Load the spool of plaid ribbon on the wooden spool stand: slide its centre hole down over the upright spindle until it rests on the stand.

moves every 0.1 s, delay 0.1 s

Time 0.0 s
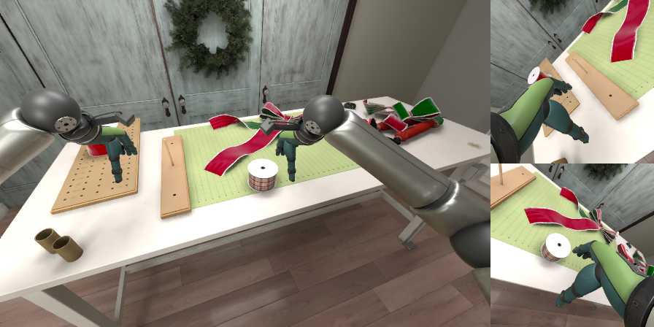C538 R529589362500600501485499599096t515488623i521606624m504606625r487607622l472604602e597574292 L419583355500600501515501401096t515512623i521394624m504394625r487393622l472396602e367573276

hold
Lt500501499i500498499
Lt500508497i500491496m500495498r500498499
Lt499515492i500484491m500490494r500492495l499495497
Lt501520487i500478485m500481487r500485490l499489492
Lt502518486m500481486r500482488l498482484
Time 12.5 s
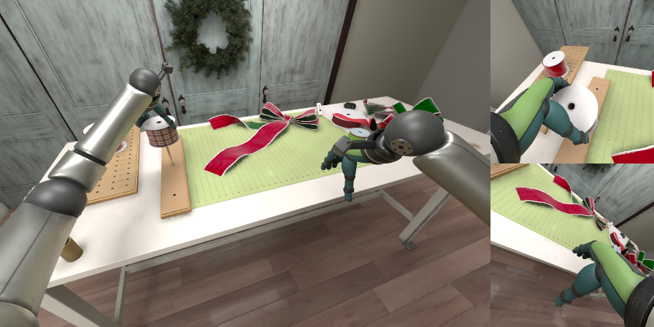C538 R559589345500600501485499599096t515488623i521606624m504606625r487607622l472604602e622577270 L423582413519592534590498456096t516513622i520388620m504390624r487391620l472395602e406578315

L500505499
L500505500
hold
L500500500
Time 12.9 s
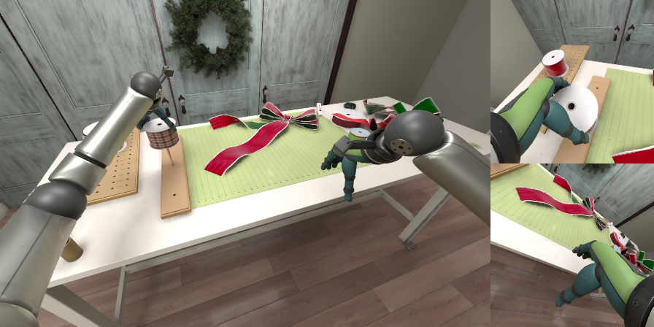C538 R559589345500600501485499599096t515488623i521606624m504606625r487607622l472604602e622577270 L423584413519592534590498456096t516513622i520388620m504390624r487391620l472395602e405579314

hold
hold
L500503500e497499498
L500508500
L500516500
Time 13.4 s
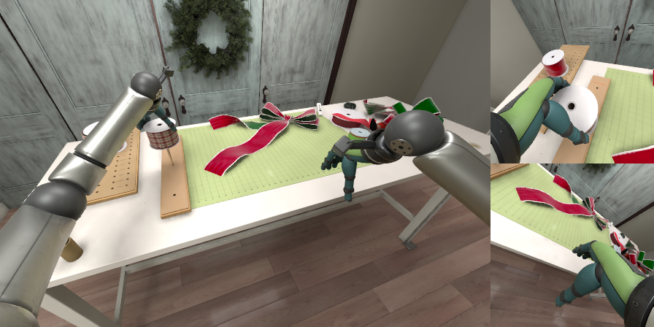C538 R559589345500600501485499599096t515488623i521606624m504606625r487607622l472604602e622577270 L423585413519592534590498456096t516513622i520388620m504390624r487391620l472395602e405579314

L502524500
L501529500
L501531500
L501532500
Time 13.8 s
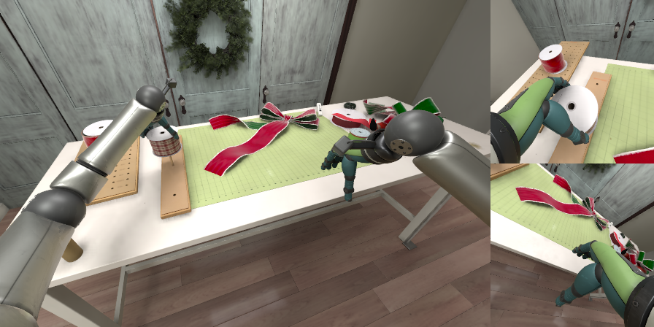C538 R559589345500600501485499599096t515488623i521606624m504606625r487607622l472604602e622577270 L423594413519592534590498456096t516513622i520388620m504390624r487391620l472395602e404584312

L501531500
L501527500
L500522500e497507495
L500515500
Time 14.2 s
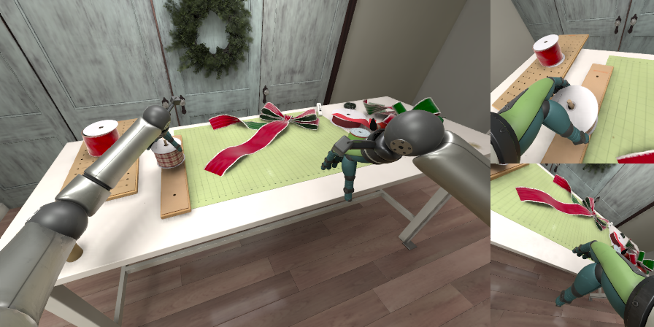C538 R559589345500600501485499599096t515488623i521606624m504606625r487607622l472604602e622577270 L424608413519592534590498456096t516513622i520388620m504390624r487391620l472395602e404590310

L500509500t498496501i501502501m501507501
L501504500
hold
hold
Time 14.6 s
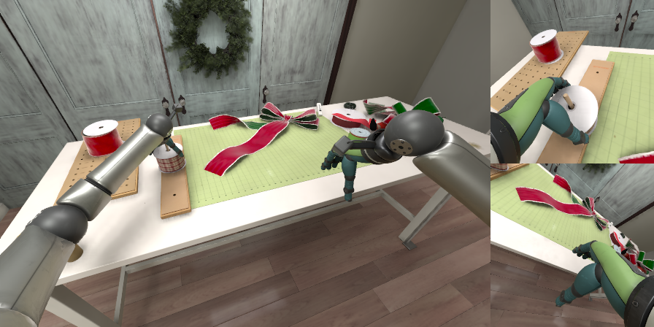C538 R559589345500600501485499599096t515488623i521606624m504606625r487607622l472604602e622577270 L424613413519592534590498456096t515513622i521388620m504390624r487391620l472395602e404591309

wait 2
L500500500t500496501
L500502500
L500504500
L500504500
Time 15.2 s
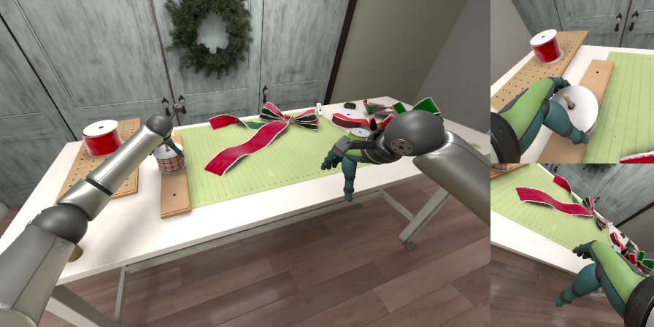C538 R559589345500600501485499599096t515488623i521606624m504606625r487607622l472604602e622577270 L424613413519592534590498456096t515513622i521388620m504389624r487391620l472395602e403591309

L500503500
L500503500
L500503500
L500500500
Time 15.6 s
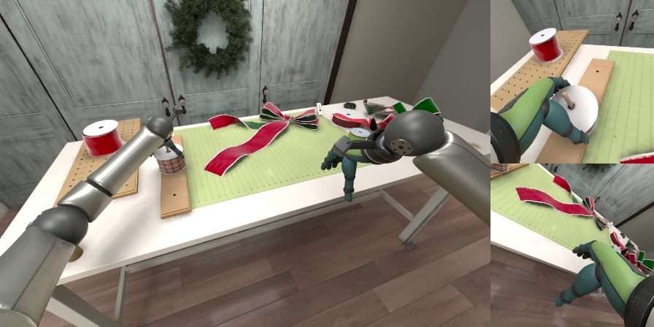C538 R559589345500600501485499599096t515488623i521606624m504606625r487607622l472604602e622577270 L424614413519592535590498456096t515513622i521388620m504389624r487391620l472395602e404592308

hold
Lt500496501i499502501
hold
hold
hold
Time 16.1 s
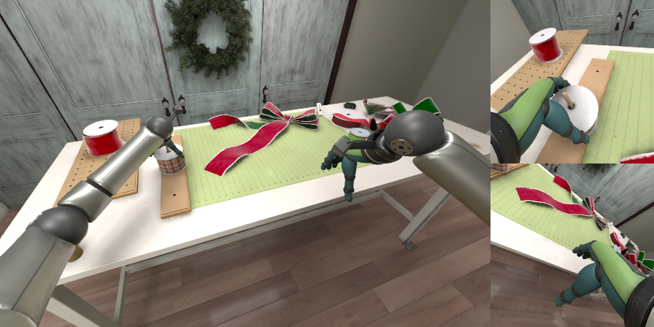C538 R559589345500600501485499599096t515488623i521606624m504606625r487607622l472604602e622577270 L424614413519592534590498456096t516513622i521388620m504390624r487391620l472395602e404592308

Lt500497500m500506501
Lt500499500i500501500m500502500
Lt500501500i500499500m500499500
Lt500502499i500498499m500499499r500498499l500499499
Lt500502499i500498499m500498499r500497498l500498498
Lt500502499i500497498m500498498r500496498l500496498
Lt499505498i500495496m500494496r500494496l500493495
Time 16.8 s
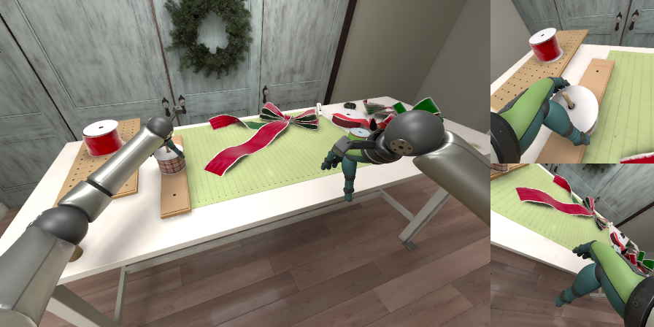C538 R559589345500600501485499599096t515488623i521606624m504606625r487607622l472604602e622577270 L424614413519592534590498456096t517515621i521386620m504388623r487390619l472395601e404592308

Lt498507496i500495496m500493495r500493496l500492494
Lt498507496i500497498m500495496l500494495
Lt497504497i500500501l500496497
L500499500t500504498i500499500m500498498r500497498l500496497
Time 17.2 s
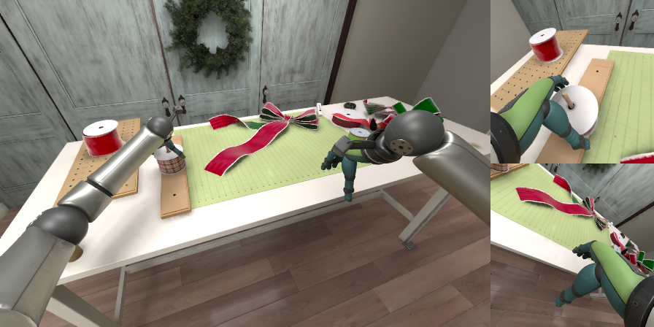C538 R559589345500600501485499599096t515488623i521606624m504606625r487607622l472604602e622577270 L424614413519592534590498456096t515522618i521381616m504381618r487383615l471386595e404592308

L500496500t500509494i500494495m500493494r500492494l499493493
L500490500t502512491i500489490m500490491r500490492l499494493
L499480498m500491492
L498471496i500494495r500494495l499496496
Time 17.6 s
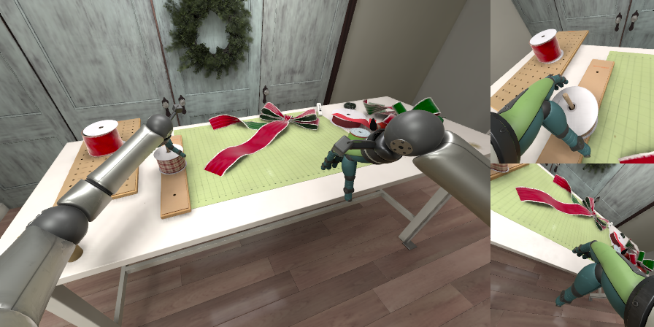C538 R559589345500600501485499599096t515488623i521606624m504606625r487607622l472604602e622577270 L424612413519592534590498456096t515531612i521376612m504375613r487375610l471381590e404591309

L495464492t500502497
L493461488l499496496
L492459486l499496495
L492461486e489484499
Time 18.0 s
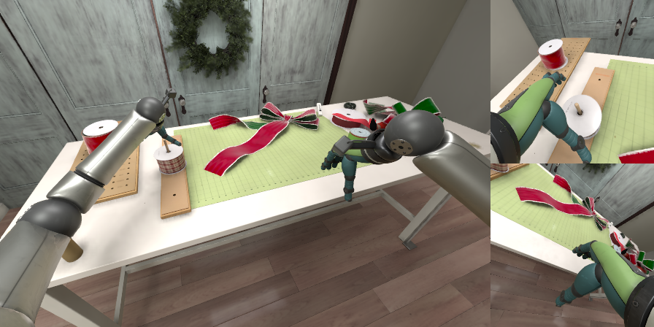C538 R559589345500600501485499599096t515488623i521606624m504606625r487607622l472604602e622577270 L422597409519592535590498457096t515536606i521370607m504370608r487370605l470378587e401586309

L493465487
L494472490
L496481494
L497489496
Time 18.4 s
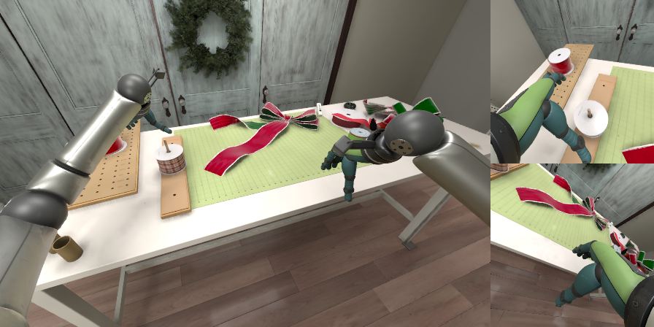C538 R559589345500600501485499599096t515488623i521606624m504606625r487607622l472604602e622577270 L419582404519592535590498456096t515537606i521370607m504370608r487370605l469375583e398580309

L499496498
hold
hold
L500500500
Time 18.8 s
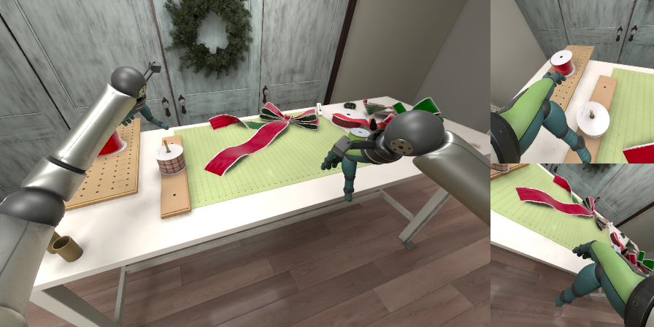C538 R559589345500600501485499599096t515488623i521606624m504606625r487607622l472604602e622577270 L418579403519592534590498456096t515537606i521370607m504370608r487370605l469375583e397579309

hold
hold
hold
hold
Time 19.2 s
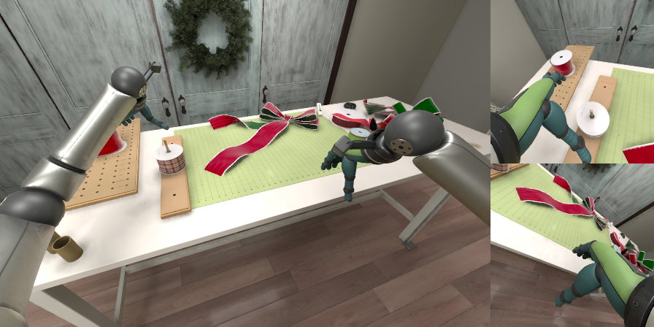C538 R559589345500600501485499599096t515488623i521606624m504606625r487607622l472604602e622577270 L418579403519592534590498456096t515537606i521370607m504370608r487370605l469375583e397579309

hold
hold
hold
hold
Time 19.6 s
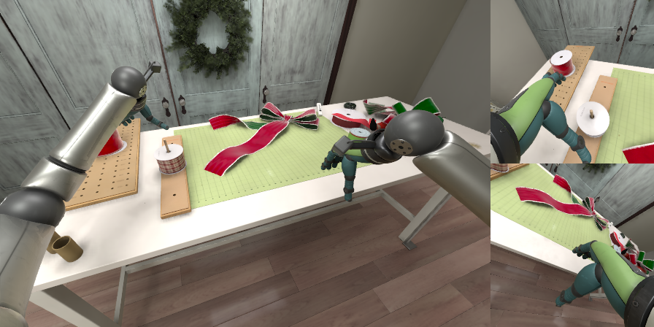C538 R559589345500600501485499599096t515488623i521606624m504606625r487607622l472604602e622577270 L418579403519592534590498456096t515537606i521370607m504370608r487370605l469375583e397579309

done
